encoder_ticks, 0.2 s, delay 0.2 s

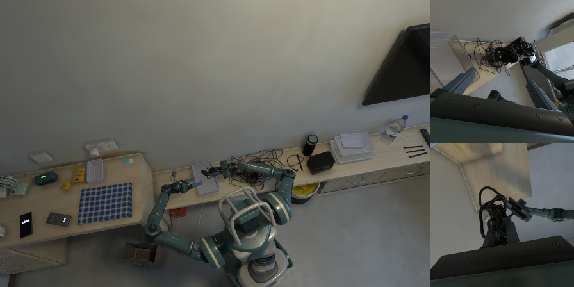R joints 40 46 -50 107 120 -28 121, 493 -39 297, 33 94 -9, -94 33 1, 15. L joints 102 43 -122 88 2 49 123, 496 70 293, -6 -93 -36, -71 -22 67, 110. Torso joints 151. Base. Camera -240 236 1998, 46 -21 -86, -52 -85 -7
2508,2568,1476,3262,3409,1735,3420,15,3208,2538,656,3051,2069,2605,3442,110,151,0,0,2048

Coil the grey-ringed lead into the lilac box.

2489,2547,1514,3237,3462,1655,3356,8,3069,2454,703,2862,2199,2824,3517,110,151,0,0,2048
